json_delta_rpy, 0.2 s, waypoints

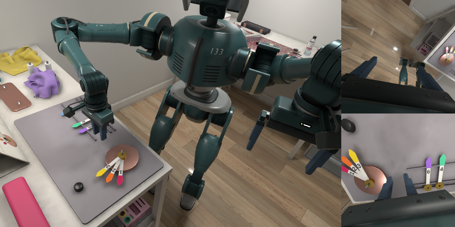R 416 -209 71, 1 1 -100, -25 -97 -1, 30. L 454 305 322, 0 0 -100, 0 -100 0, 110. Base. Camera 840 193 664, -72 -26 -65, -43 90 12

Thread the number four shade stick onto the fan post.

{"right": {"position": {"x": -51.2, "y": -82.3, "z": -16.3}, "rotation": {"roll": -0.1, "pitch": 0.2, "yaw": -0.5}}, "left": {"position": {"x": 0.0, "y": 0.0, "z": -0.1}}, "base": {"forward": -0.6, "left": -0.3, "turn_left": 0.0}}
